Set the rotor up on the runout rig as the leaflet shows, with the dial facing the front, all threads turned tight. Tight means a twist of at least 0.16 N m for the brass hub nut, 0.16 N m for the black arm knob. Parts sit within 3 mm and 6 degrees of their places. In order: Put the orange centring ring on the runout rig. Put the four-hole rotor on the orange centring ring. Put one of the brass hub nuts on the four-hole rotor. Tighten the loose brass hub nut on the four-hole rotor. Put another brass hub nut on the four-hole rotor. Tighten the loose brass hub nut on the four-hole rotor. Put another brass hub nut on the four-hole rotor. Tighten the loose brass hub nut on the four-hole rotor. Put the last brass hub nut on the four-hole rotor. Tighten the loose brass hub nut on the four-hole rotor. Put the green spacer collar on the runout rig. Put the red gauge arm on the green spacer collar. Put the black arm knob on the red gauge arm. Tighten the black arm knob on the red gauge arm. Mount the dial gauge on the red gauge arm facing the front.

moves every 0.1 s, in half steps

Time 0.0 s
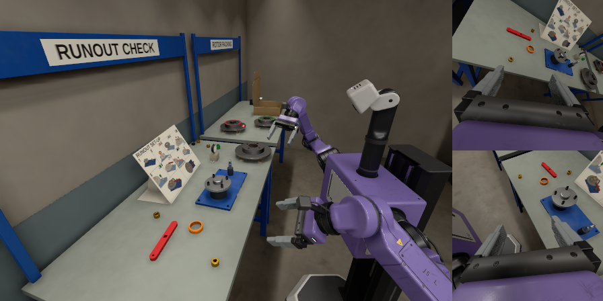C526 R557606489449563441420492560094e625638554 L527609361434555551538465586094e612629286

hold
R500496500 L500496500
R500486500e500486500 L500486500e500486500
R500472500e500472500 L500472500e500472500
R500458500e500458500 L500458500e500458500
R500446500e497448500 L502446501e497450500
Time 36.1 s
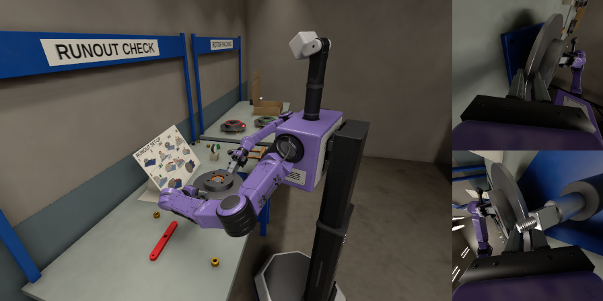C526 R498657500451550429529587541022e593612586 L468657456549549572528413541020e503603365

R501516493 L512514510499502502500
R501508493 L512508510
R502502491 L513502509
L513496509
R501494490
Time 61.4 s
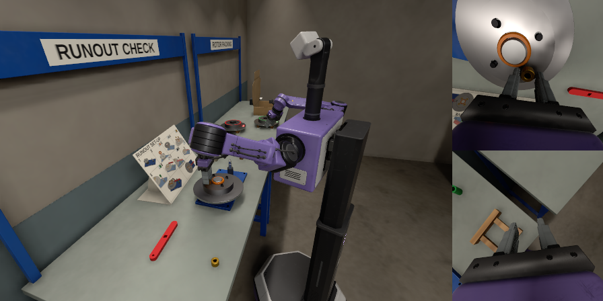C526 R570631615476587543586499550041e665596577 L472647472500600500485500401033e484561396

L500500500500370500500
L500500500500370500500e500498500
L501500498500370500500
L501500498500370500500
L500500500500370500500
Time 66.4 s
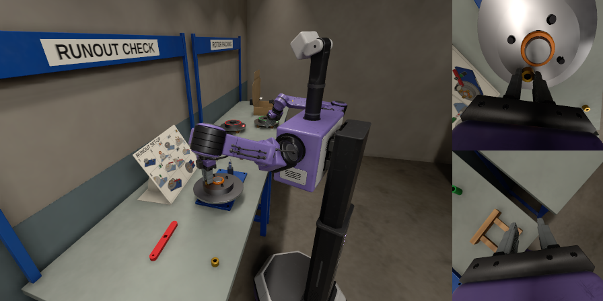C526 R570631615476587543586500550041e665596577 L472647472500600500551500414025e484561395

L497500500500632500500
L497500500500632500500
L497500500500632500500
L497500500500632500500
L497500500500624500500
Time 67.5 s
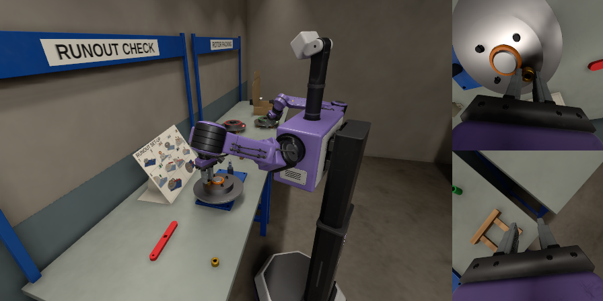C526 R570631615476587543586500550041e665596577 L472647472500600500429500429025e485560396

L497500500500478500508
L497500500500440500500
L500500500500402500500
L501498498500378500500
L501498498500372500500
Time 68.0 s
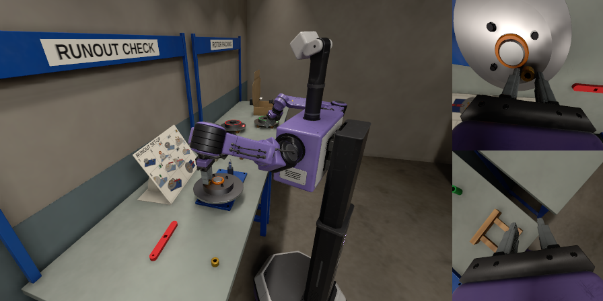C526 R570631615476587543586499550041e665596577 L472647472500600500475500403033e484561396

L500500500500370500500
L500500500500370500500
L500500500500368500500e502498501
L500500500500370500500
L500500500500370500500
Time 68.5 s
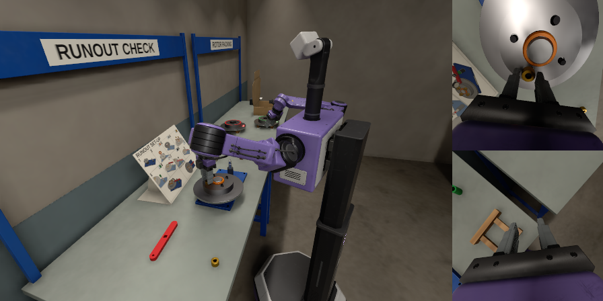C526 R570631615476587543586499550041e665596577 L472647472500600500571500430033e484561395

L500498500500370500500
L500500500500368500500
L500500500500370500500
L500500500500370500500
L500500500499370502500
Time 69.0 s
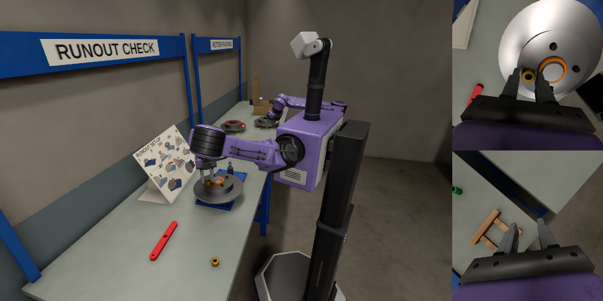C526 R570631615476587543586499550041e665596577 L472647472500600500597500526033e484562395

L500500500499370502500
L500500500500370500500
L501498498500368500500
L501498498500368500500
L500500500500370500500
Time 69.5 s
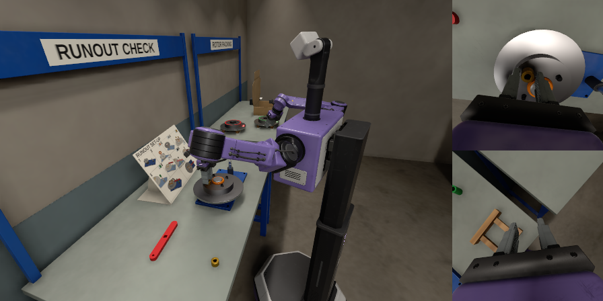C526 R570631615476587543586499550041e665596577 L472647472500600500526500597033e484564394

L500500500500370500500
L500500500500370500500
L500500500499370502500
L500500500500370500500
L500500500500370500500
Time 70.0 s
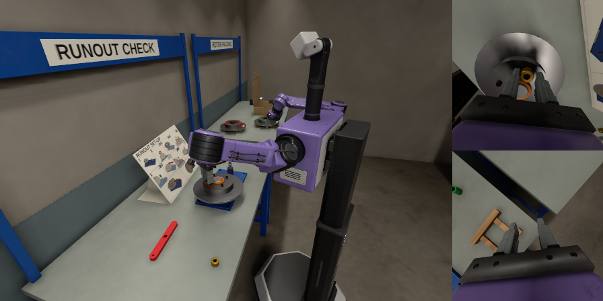C526 R570631615476587543586499550041e665596577 L472647472500600500430500571033e483566394

L500500500500370500500
L500500500500376500500
L500500500500414500500
hold
hold
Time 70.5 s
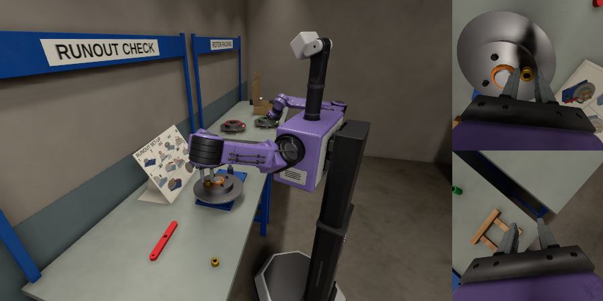C526 R570631615476587543586499550041e665596577 L472647472500600500400500500033e483567393

hold
hold
L500500500500526500484
L500500500500554500500
L500500500500588500500
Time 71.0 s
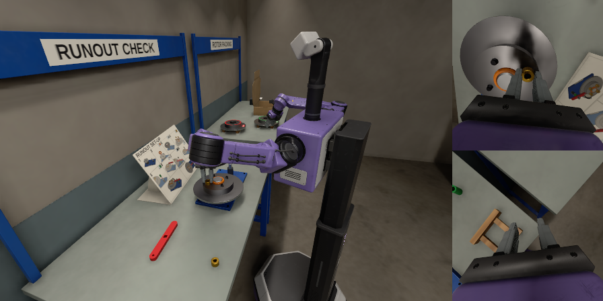C526 R570631615476587543586500550041e665596577 L472647472500600500402500521025e483567393

L497500500500612500500
L497500500500626500500
L497500500500630500500
L497500500500632500490
L497500500500632500500
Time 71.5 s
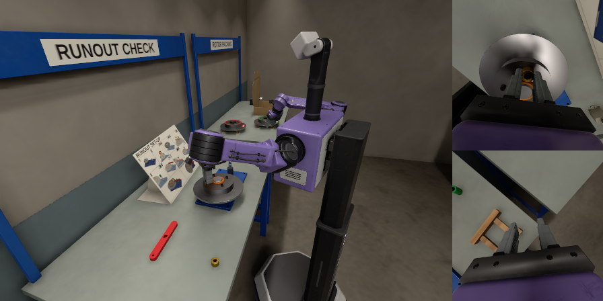C526 R570631615476587543586500550041e665596577 L472647472501600500464501593025e483566394

L497500500502632501500
L497500500502632501500
L497500500500632500500
L497500500500630500500
L497500500500630500500
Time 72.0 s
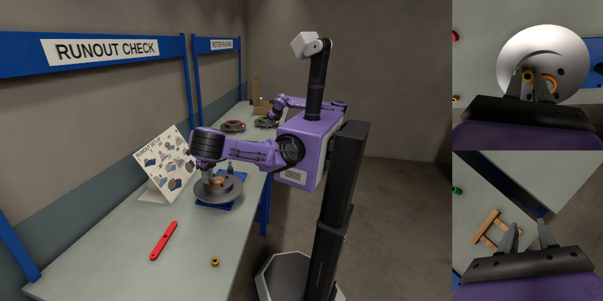C526 R570631615476587543586500550041e665596577 L472647472500600499563500578025e483564395

L497500500502632501500
L497500500501632498500
L497500500501632498500
L497500500500630500500
L497500500500632500500
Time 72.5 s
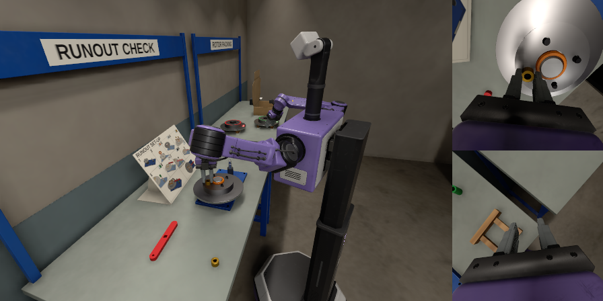C526 R570631615476587543586500550041e665596577 L472647472500600500599500485025e484563395

L497500500500632500500
L497500500500632500500
L497500500500630500500
L497500500500630500500
L497500500500632500500
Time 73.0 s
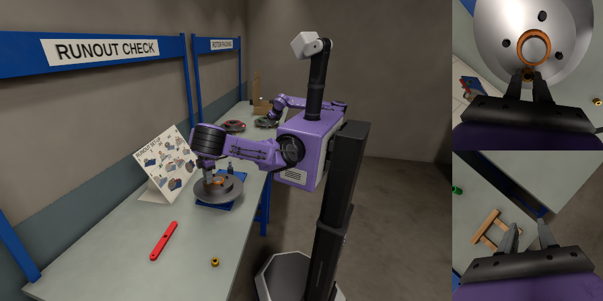C526 R570631615476587543586500550041e665596577 L472647472500600500538500407025e484562395

L497500500500626500500
L497498500500588500500
L497498500500544500490
L500498500
L500498500500504500500
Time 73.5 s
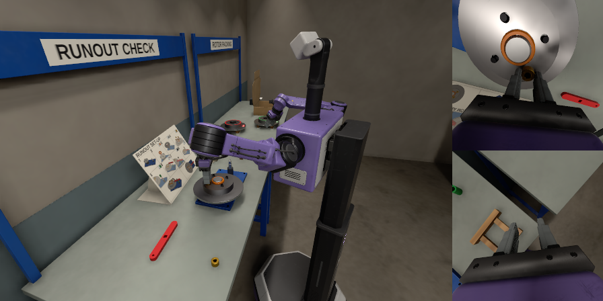C526 R570631615476587543586499550041e665596577 L472647472500600500490500400027e484561395

hold
hold
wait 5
L501498498500502500510
L501498498500502500507
hold
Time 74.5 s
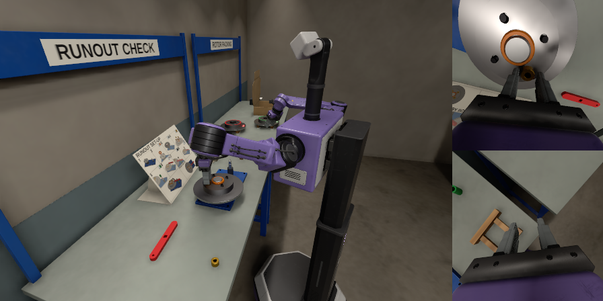C526 R570631615476587543586499550041e665596577 L472647472500600500489500401034e484561395

L500498500500500500500
L500492500
L500482500
L499478483500496500512e513494479
L495484451500488500500
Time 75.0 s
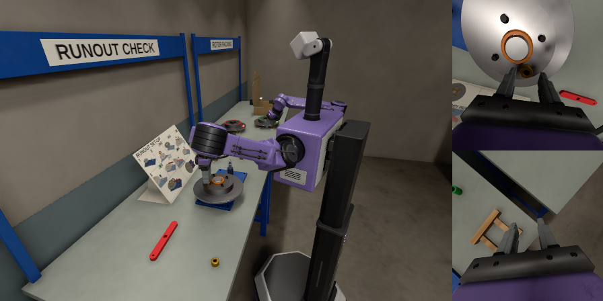C526 R570631616476587543586499550041e665596577 L471644471500600500491500400046e485560394

L490498420500478500500
L487514399500466500500e536588391
L489524403499466502500e533658391
L493524428497472500500e531714415
L496520449497478500500e531714455
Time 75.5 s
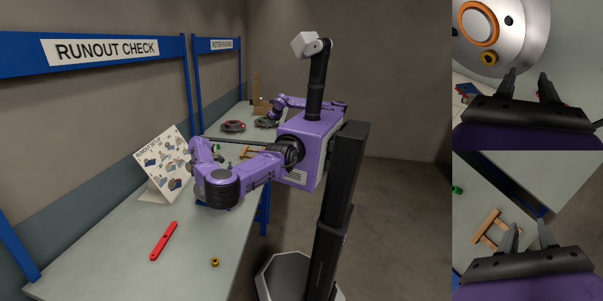C526 R570631615475587543586499550041e665596577 L469647452500600501513502401046e493587372

L498514456498480499500e537658482
L498514453497480500500
L497516445497478500500
L491524424497470500500
L487532402497460500500
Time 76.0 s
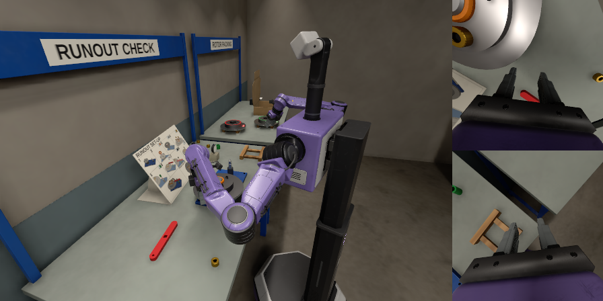C526 R570631615476587543586500550041e665596577 L468651439500600502531502405046e504613367

L486536388497456500500
L487538386497454500500
L488540392496454499500
L489538406496456499500
L490530428497464500500
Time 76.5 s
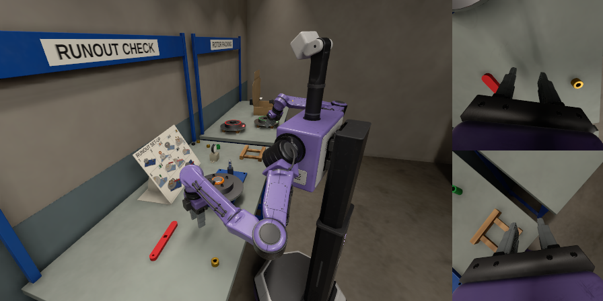C526 R570631615476587543586500550041e665596577 L465660416500600501562501422046e524623361

L495520454497474500500
L497512476497484500500
Le505510504
hold
hold
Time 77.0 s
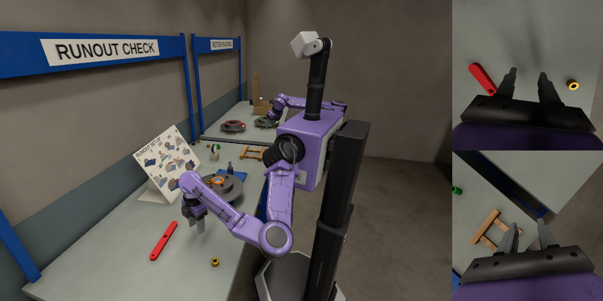C526 R570631615476587543586499550041e665596577 L464662411500600500569500428046e529625361

hold
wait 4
B500500503
B498500514
B495500532
R498498499 L503502497 B492500548
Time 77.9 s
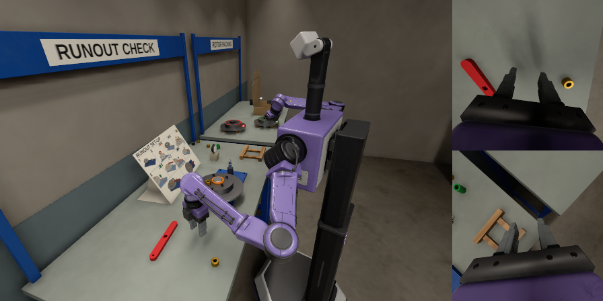C526 R564631614474587542584500554041e661596580 L467662406500600500572500431046e534625358

R498498496 L502502494 B490500556
R498498496 B491500555
B493500544
B496500525
L499498504
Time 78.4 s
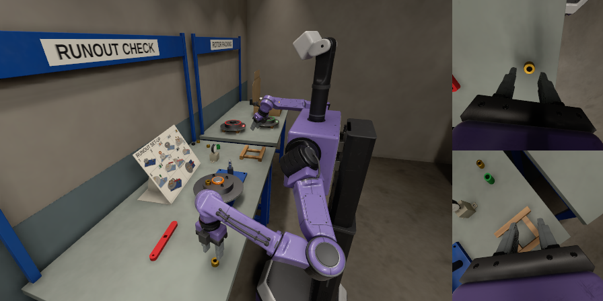C526 R542631603467587537574499567041e643595587 L482662382500600500583500444046e556626347

R502502504 L498498506
R503500503
hold
hold
hold
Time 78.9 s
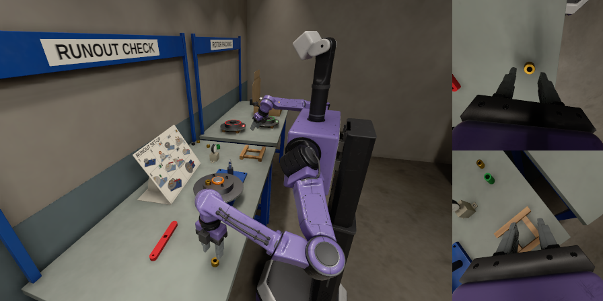C526 R543631604467587537574499567041e644596587 L482662383500600500583500444046e555625347

hold
L500510500
L503520500
L504536498
L505544497
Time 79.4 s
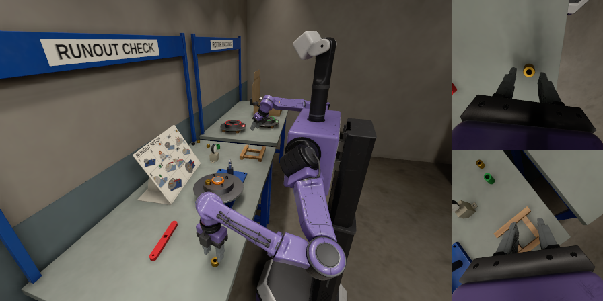C526 R543631604467587537574499567041e644596587 L482666383500600500583500444046e556627347

L504544498
L504534498
L501518498
L501508498
hold
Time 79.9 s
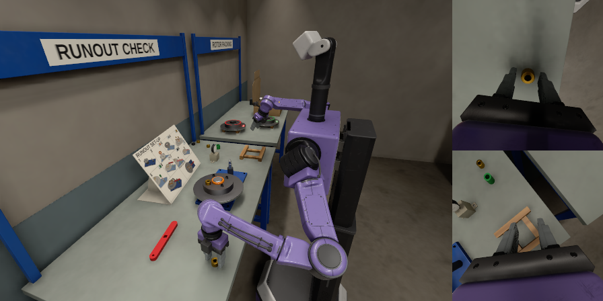C526 R543631604467587537574499567041e644596587 L483672382500600500583500444046e559629348

hold
hold
L500498500500500500471
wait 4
L500500500
hold
hold
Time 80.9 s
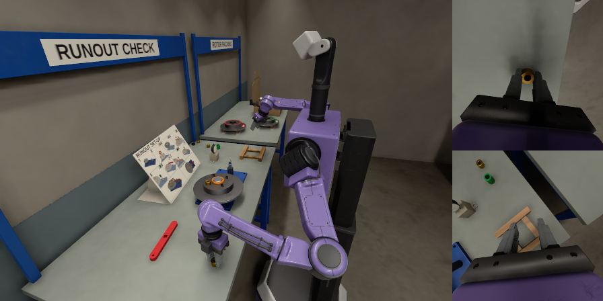C526 R543631604467587537574499567041e644596587 L483672382500600500583500444025e559629348

L500486503
L500470506
L501452514500492500500e484490494
L503442524500484500500e475490495
L504442532500472500500e471492496
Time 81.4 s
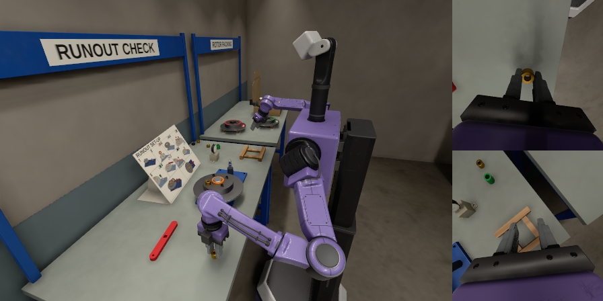C526 R543631604467587537574499567041e644596587 L483663385500600500586500449025e556627347

L504446535500464500500e469492497
L504448538501458498500e467494498
L504450538501458498500
L506452539500456500500
L504454541500458500500e460478494
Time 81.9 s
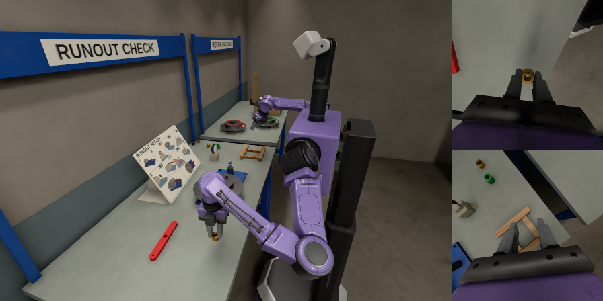C526 R543631604467587537574499567041e644596587 L484652394500600500598500480025e548625347

L506458545500458500500e457472495
L505462549501458498500e453472496
L507468553501456498500e452476501
L506472555500456500500e451474502
L507476556500458500500e451476505
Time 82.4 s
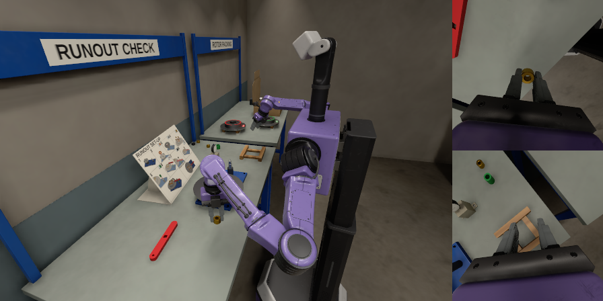C526 R543631604467587537574499567041e644596587 L485644406501600499599500515025e537619346

L507480559502458501500e451476508
L507484562502458501500e450474509
L507486562502458501500e448468511
L507488562502458501500e448456511
L506490561502458501500e451426505
